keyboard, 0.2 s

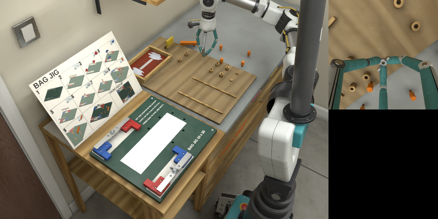R 189 938 1244, 0 100 0, 29 0 96, 10, tips 0 -12 199, 10 7 199, -9 5 198. Base. Camera 1004, -1 73 68, 100 1 0

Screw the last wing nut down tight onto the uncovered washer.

> a24 r11 s27 q1 x10
